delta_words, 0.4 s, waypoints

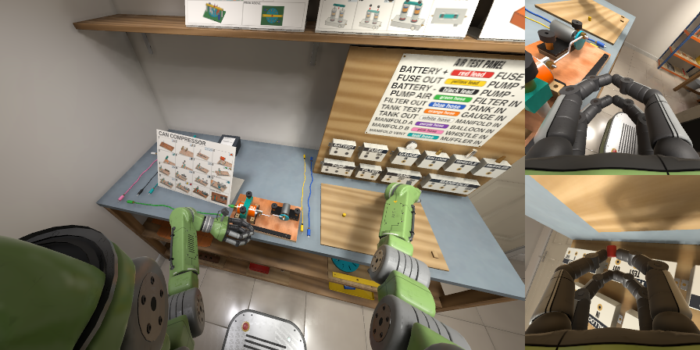R 662 670 497, 69 56 46, -69 30 66, 8, tips 18 -13 146, 18 12 146, -18 6 146, -18 -4 147. L -54 691 308, 92 38 -7, 5 -30 -95, 0, tips 18 5 146, 18 -8 146, -18 -7 146, -18 6 146. Base. Camera 769, 0 74 67, 100 0 0

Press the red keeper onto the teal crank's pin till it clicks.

R left 76 up 21 away 49 tipnear 21 ccw 21 tipright 10 close 8t500511495i500483491m500480489r500520489 L left 1t500498499i500503499m500504498r500496498 B500500500
